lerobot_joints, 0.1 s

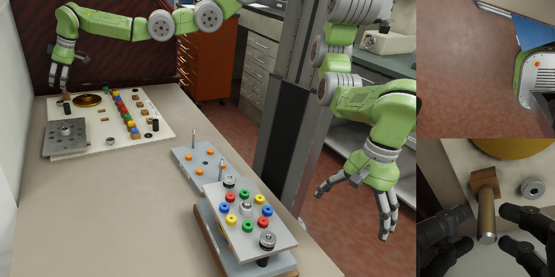R joints 32 50 15 35 153 95 56, 671 -555 78, 30 -15 -94, 45 90 0, 26, tips 18 -21 147, 18 21 147, -18 20 147, -18 -21 147. L joints 44 -24 82 57 117 151 163, 358 466 73, 0 0 -100, 0 -100 0, 126, tips 18 74 147, 18 -74 147, -18 -74 147, -18 74 147. Torso joints 742. Base. Camera 914 590 520, -57 -63 -53, -77 64 7
{"right_j1.pos": 31.9, "right_j2.pos": 50.3, "right_j3.pos": 14.7, "right_j4.pos": 34.6, "right_j5.pos": 153.0, "right_j6.pos": 95.4, "right_j7.pos": 55.7, "right_grip.pos": 20, "right_thumb_x.pos": 18.3, "right_thumb_y.pos": -21.0, "right_thumb_z.pos": 146.5, "right_index_x.pos": 18.4, "right_index_y.pos": 20.5, "right_index_z.pos": 146.6, "right_middle_x.pos": -18.4, "right_middle_y.pos": 20.4, "right_middle_z.pos": 146.8, "right_ring_x.pos": -18.4, "right_ring_y.pos": -20.6, "right_ring_z.pos": 146.7, "left_j1.pos": 44.3, "left_j2.pos": -24.2, "left_j3.pos": 81.5, "left_j4.pos": 56.8, "left_j5.pos": 117.1, "left_j6.pos": 151.3, "left_j7.pos": 162.8, "left_grip.pos": 100, "left_thumb_x.pos": 18.4, "left_thumb_y.pos": 74.0, "left_thumb_z.pos": 146.6, "left_index_x.pos": 18.4, "left_index_y.pos": -74.1, "left_index_z.pos": 146.5, "left_middle_x.pos": -18.4, "left_middle_y.pos": -74.1, "left_middle_z.pos": 146.5, "left_ring_x.pos": -18.4, "left_ring_y.pos": 74.1, "left_ring_z.pos": 146.5, "t1.pos": 741.6, "forward.pos": 0.0, "left.pos": 0.0, "turn_left.pos": 0.0}

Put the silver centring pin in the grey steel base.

{"right_j1.pos": 31.8, "right_j2.pos": 50.4, "right_j3.pos": 12.9, "right_j4.pos": 34.2, "right_j5.pos": 154.2, "right_j6.pos": 92.5, "right_j7.pos": 56.9, "right_grip.pos": 18, "right_thumb_x.pos": 18.3, "right_thumb_y.pos": -18.0, "right_thumb_z.pos": 146.5, "right_index_x.pos": 18.4, "right_index_y.pos": 17.5, "right_index_z.pos": 146.6, "right_middle_x.pos": -18.4, "right_middle_y.pos": 17.4, "right_middle_z.pos": 146.8, "right_ring_x.pos": -18.4, "right_ring_y.pos": -17.6, "right_ring_z.pos": 146.7, "left_j1.pos": 44.4, "left_j2.pos": -24.2, "left_j3.pos": 81.5, "left_j4.pos": 56.8, "left_j5.pos": 117.1, "left_j6.pos": 151.3, "left_j7.pos": 162.8, "left_grip.pos": 100, "left_thumb_x.pos": 18.4, "left_thumb_y.pos": 74.0, "left_thumb_z.pos": 146.6, "left_index_x.pos": 18.4, "left_index_y.pos": -74.1, "left_index_z.pos": 146.5, "left_middle_x.pos": -18.4, "left_middle_y.pos": -74.1, "left_middle_z.pos": 146.5, "left_ring_x.pos": -18.4, "left_ring_y.pos": 74.1, "left_ring_z.pos": 146.5, "t1.pos": 741.6, "forward.pos": 0.0, "left.pos": 0.0, "turn_left.pos": 0.0}
